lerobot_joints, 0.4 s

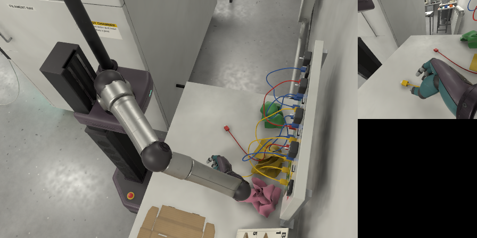R joints 40 92 42 56 -21 92 -84, 439 -90 50, -71 -3 -71, -4 100 0, 19, tips 15 23 124, 15 71 125, 7 43 74, -10 40 66, -21 39 60. Torso joints 806. Base. Camera 635 -531 1276, -27 45 -85, 94 30 -14
{"j1.pos": 39.9, "j2.pos": 91.9, "j3.pos": 42.1, "j4.pos": 56.0, "j5.pos": -20.6, "j6.pos": 92.5, "j7.pos": -84.2, "grip.pos": 19, "thumb_x.pos": 15.0, "thumb_y.pos": 23.4, "thumb_z.pos": 124.4, "index_x.pos": 14.9, "index_y.pos": 70.5, "index_z.pos": 125.0, "middle_x.pos": 6.7, "middle_y.pos": 43.4, "middle_z.pos": 73.8, "ring_x.pos": -9.6, "ring_y.pos": 40.5, "ring_z.pos": 65.9, "little_x.pos": -20.9, "little_y.pos": 39.4, "little_z.pos": 59.7, "t1.pos": 806.0, "forward.pos": 0.0, "left.pos": 0.0, "turn_left.pos": 0.0}

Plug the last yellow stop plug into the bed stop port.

{"j1.pos": 44.4, "j2.pos": 91.4, "j3.pos": 40.2, "j4.pos": 64.7, "j5.pos": -21.6, "j6.pos": 86.6, "j7.pos": -85.0, "grip.pos": 19, "thumb_x.pos": 15.3, "thumb_y.pos": 23.0, "thumb_z.pos": 124.3, "index_x.pos": 14.8, "index_y.pos": 70.4, "index_z.pos": 125.0, "middle_x.pos": 6.7, "middle_y.pos": 43.5, "middle_z.pos": 74.0, "ring_x.pos": -9.7, "ring_y.pos": 40.5, "ring_z.pos": 65.8, "little_x.pos": -20.7, "little_y.pos": 39.4, "little_z.pos": 59.9, "t1.pos": 806.0, "forward.pos": 0.0, "left.pos": 0.0, "turn_left.pos": 0.0}
